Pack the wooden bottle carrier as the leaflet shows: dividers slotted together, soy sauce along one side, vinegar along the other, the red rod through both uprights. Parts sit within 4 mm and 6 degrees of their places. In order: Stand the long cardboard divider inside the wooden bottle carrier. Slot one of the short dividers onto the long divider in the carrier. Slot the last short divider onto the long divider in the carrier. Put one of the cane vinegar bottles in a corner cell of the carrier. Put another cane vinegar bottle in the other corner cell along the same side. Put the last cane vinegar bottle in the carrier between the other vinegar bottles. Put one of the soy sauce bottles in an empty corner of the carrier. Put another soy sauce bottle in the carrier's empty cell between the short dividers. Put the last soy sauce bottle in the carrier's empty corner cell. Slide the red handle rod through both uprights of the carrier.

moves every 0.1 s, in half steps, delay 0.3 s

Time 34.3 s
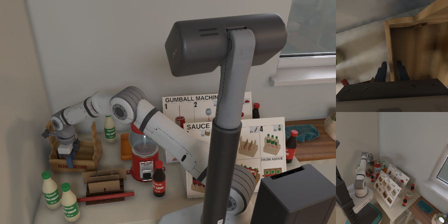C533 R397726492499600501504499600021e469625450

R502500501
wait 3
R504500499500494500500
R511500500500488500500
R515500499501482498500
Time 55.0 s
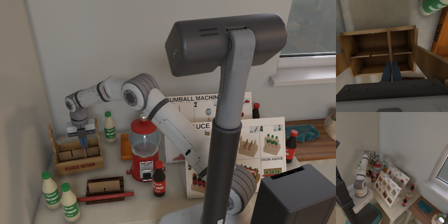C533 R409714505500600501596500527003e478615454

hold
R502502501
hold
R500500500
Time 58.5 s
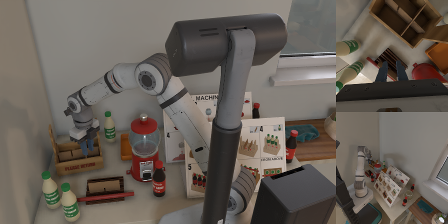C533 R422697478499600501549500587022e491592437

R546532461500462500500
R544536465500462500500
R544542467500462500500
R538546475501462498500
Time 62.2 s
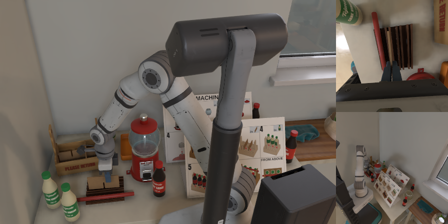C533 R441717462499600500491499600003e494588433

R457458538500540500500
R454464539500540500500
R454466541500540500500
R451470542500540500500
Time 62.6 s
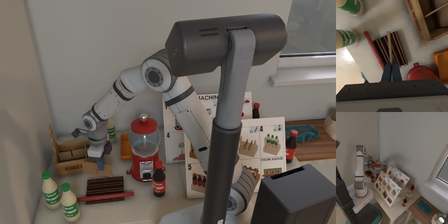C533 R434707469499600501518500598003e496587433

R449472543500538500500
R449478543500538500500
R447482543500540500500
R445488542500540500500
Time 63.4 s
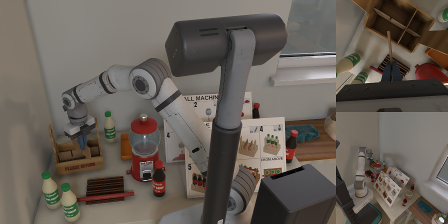C533 R414697486500600500568500573003e486597441

R446520538500538500500
R452530534502538501500
R460538530502536501500
R473538522502530501500
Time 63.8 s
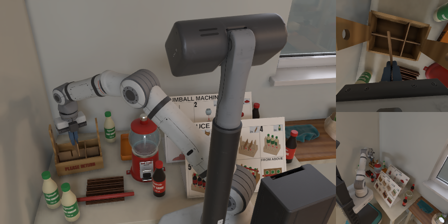C533 R402698495500600501586500552003e479608447

R485530514500520500500
R495516507499510502500
hold
hold
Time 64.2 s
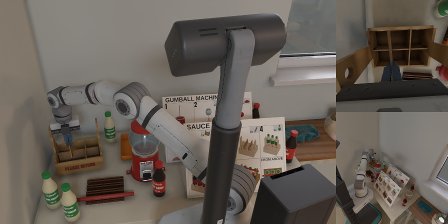C533 R395706500500600501595499530003e472622451

hold
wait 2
R500504500503502499500
R500512500
R498518499
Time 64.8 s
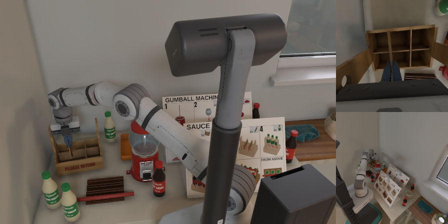C533 R395707501499600501596500528003e471623452

R500516500
R500510500
hold
hold
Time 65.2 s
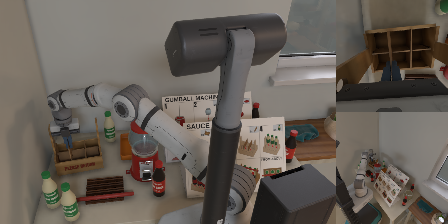C533 R395710501500600502596499527003e470624452

hold
R502512501
R502524501
R500528500
R500522500
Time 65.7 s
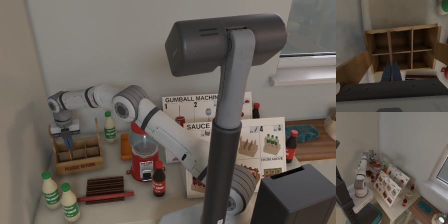C533 R395711501500600502596499527003e470625452

R500518500
R500516500
R500510500
hold
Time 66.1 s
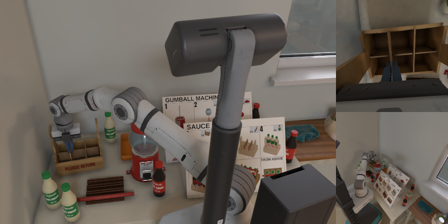C533 R395716501500600502596499527003e470627452

hold
hold
hold
R500516500498498499500
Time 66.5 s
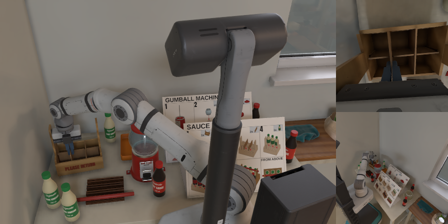C533 R395718501500600502596499527003e469628453

R500532500
R500538500
R500526500
R500514500
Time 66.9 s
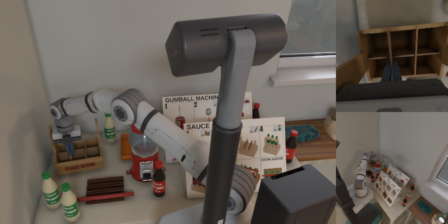C533 R395719501500600501596499528003e469628453

R500506500499500502513
hold
hold
hold
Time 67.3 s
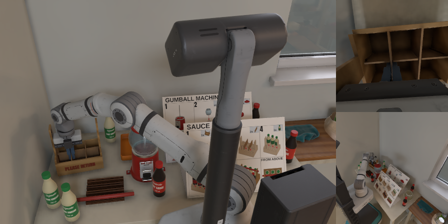C533 R395724501500600501596499528003e468632454

hold
hold
hold
hold
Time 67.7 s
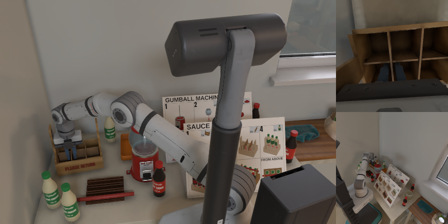C533 R395725501500600501596500528016e468631454

hold
hold
hold
hold
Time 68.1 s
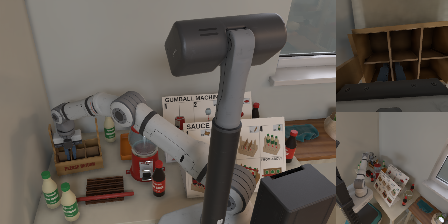C533 R395725501500600501596500528016e468631454

hold
hold
hold
hold
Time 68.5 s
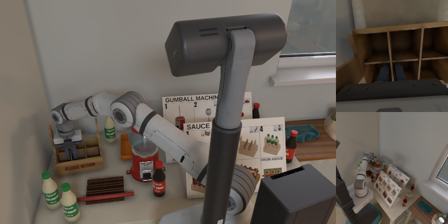C533 R395725501500600501596500528016e468631454

hold
hold
hold
R500478500
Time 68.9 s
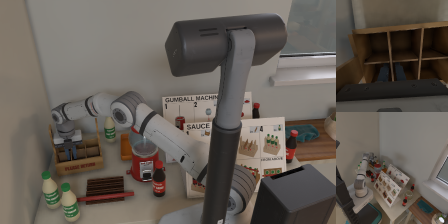C533 R395725501500600501596500528016e468631454

R502454501500500500532
R502432505502496501500
R509426512506492500500
R518418534511484504500
R531416556515476505500
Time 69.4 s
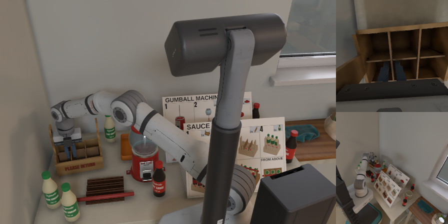C533 R395720501499600501596500528016e469629453

R543420577516472508500
R548432587516470508500
R555442591516470508500
R559450593516470510500
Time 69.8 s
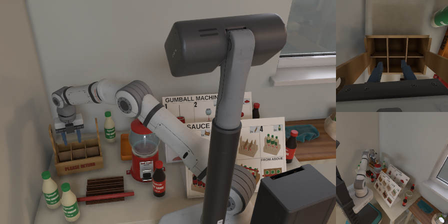C533 R398704507497600508593500538048e474619453

R565462593518472510500
R568476592517472512500
R568494590515472512500
R566508585513472511500
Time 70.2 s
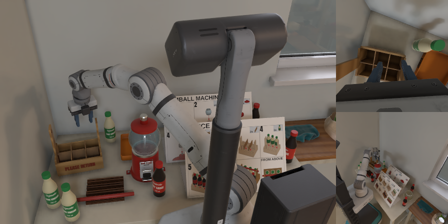C533 R409692525488598517583500556048e485610457

R553520567509478510500
R535522546508484507500
R515516522
hold
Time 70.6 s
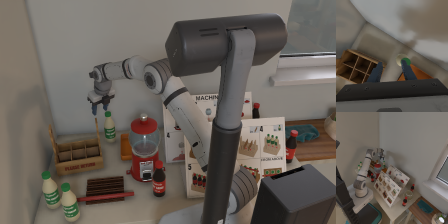C533 R423690544476594524570499572048e495605463

hold
hold
hold
R501516498499500502500
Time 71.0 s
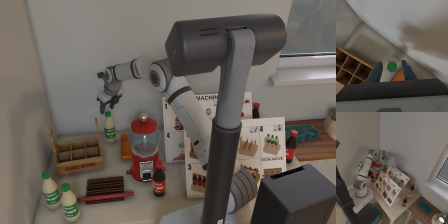C533 R428693550472593525564499577048e498606466

R503532497
R503538497
R501528498
R501516498
hold
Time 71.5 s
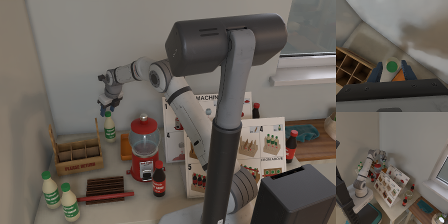C533 R428697549471592525564499577048e498607466

hold
R500500500500500500460
R500500500500500500460
R500500500500500500460
R500498500500500500460
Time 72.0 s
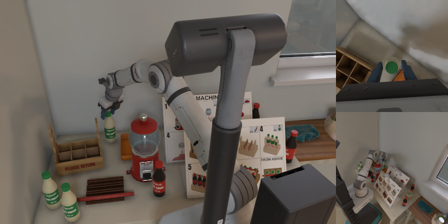C533 R428700549471592525564499577048e498608467

R500498500500500500467
hold
hold
hold
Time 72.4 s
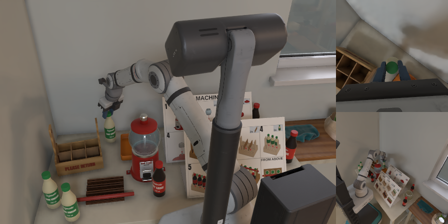C533 R428700549471592525564499577029e497608467

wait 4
R498478499
R493456495500496500500
R479432488500488500500
R460420480502482501500
R443420469501478503500
R432430457499476502500
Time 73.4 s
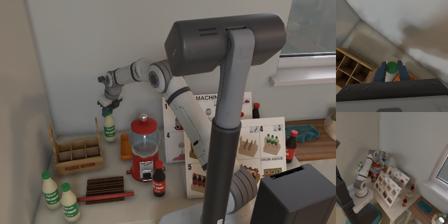C533 R428697549471593525564499577028e498607466

R425442448500476500500
R420448444500476500500
R419456440502476501500
R421466436499478502500
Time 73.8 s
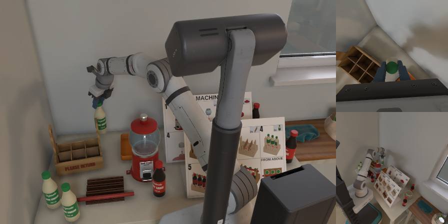C533 R417682543467592520552500585028e496605463

R421480430500478500500
R424492427500476500500
R431506425502476501500
R442516431499480502500
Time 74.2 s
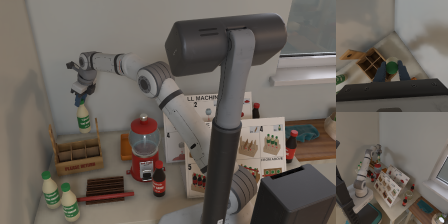C533 R401673531465592515537500593028e489608459

R458524445500486500500
R473524463500490500500
R490514481
hold
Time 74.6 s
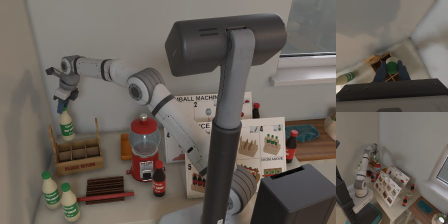C533 R386674517463592509522499597028e481611455

hold
hold
hold
R501506498
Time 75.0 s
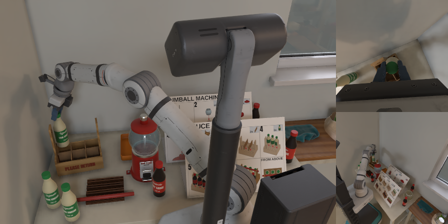C533 R383678512463592507518499598028e479613453

R501514496
R499526496
R501532498
R501544498
R503554499
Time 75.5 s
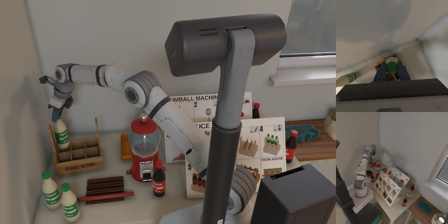C533 R383680512463592507518499598028e479613453

R503556499
R502552501
R502538501
R501526498
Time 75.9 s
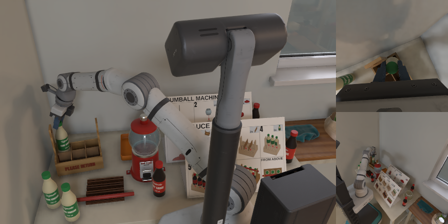C533 R383690511463592507518499598028e478614453

R501510498
R501504498500500500512
hold
hold
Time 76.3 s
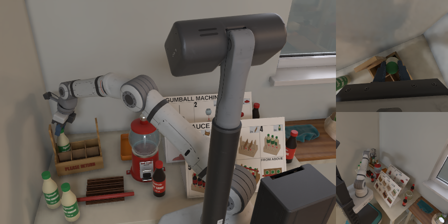C533 R383697512463592507518499598028e477617454

hold
R500500500
hold
hold
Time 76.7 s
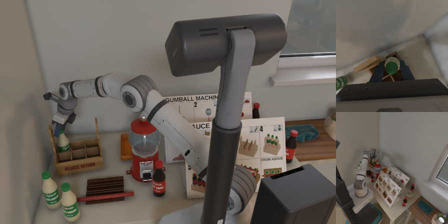C533 R383698511463592507518499598040e477617454

hold
R500478500
R503454497500500500508
R514436484499500497500
R525436464499500496500
R537446437498500493500
R546460410498500493500
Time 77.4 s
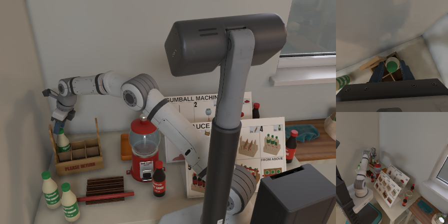C533 R383692511463592507518499598045e478616454

R542476392499500491500
R532490384499500491500
R518502383499500491500
R508508382497500490500
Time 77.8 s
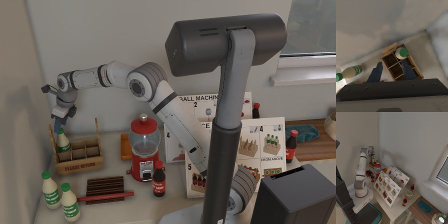C533 R390682497466594506518500598048e484602446

R495512382497500490500
R486518383499500491500
R483530390499500491500
R484542401498500493500
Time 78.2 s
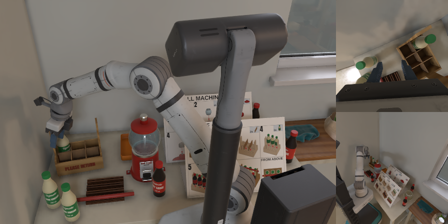C533 R393682473472596506518499598048e488593433

R489546428498500495500
R495542454498500495500
R499524478
hold
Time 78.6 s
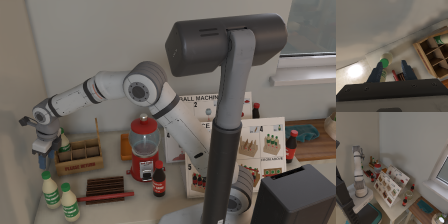C533 R390689452477597505518499598048e484593424

hold
hold
hold
R496514501
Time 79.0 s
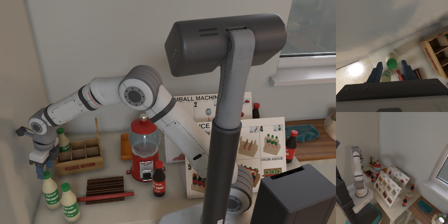C533 R389694447479598504519499598048e481594422

R494528500502498501500
R496534501
R500526500
R502516501
hold
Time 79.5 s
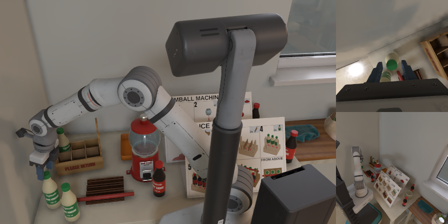C533 R388696448479598505518499598048e480596422

hold
R500498500499500502460
R500498500499500502460
R500500500500500500460
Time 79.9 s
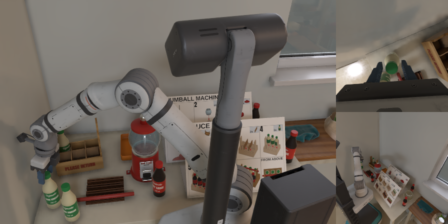C533 R388700448479598505518499598048e479597423

R501500498500500500460
R501500498500500500466
hold
hold
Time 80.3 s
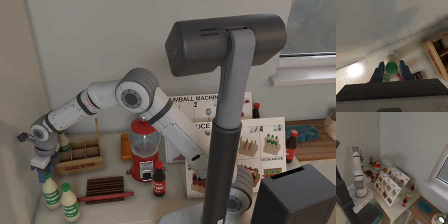C533 R388700448478597505518499598034e479597423

hold
R501478503
R503458510
R510434533500504500500
R519426555500506500500
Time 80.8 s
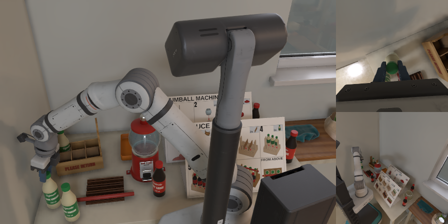C533 R388700448478597505518499598028e479597423

R523428578500506500500
R528442588500506500500
R529454597500506500500
R530464602500508500500
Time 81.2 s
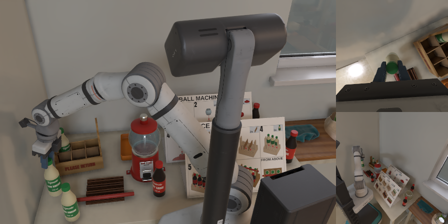C533 R391687455479598505520499598028e483593424

R531468604502508501500
R532470602502506501500
R534472603502506501500
R533476605499508502500
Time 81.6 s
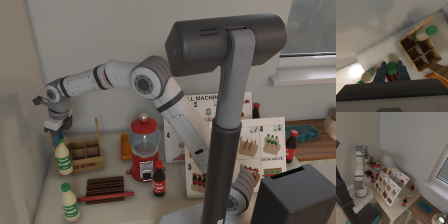C533 R397679475479598506525499597028e488592432

R532482607500508500500
R532488607500506500500
R533500600502506501500
R529512593502506501500
